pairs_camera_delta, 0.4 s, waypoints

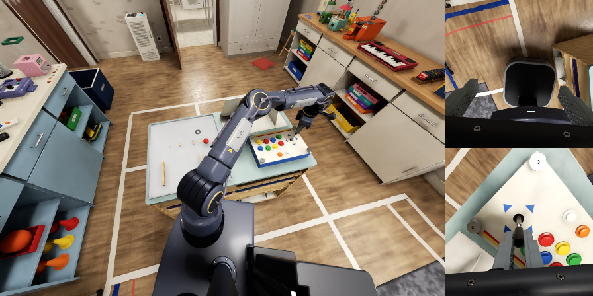R 403 -95 796, 0 55 83, -43 75 -50, 12. L -467 332 234, 0 55 83, 12 -83 55, 110. Base. Head -83 57. Camera 755, 0 -55 -83

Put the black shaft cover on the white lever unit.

R: position x=+0 y=+8 z=+14 rotation rx=+0.1 ry=+0.1 rz=-0.1 grip=-12 | L: position x=+0 y=+0 z=+0 rotation rx=+0.0 ry=+0.1 rz=+0.0 | head pan=+0.1 tilt=+0.0
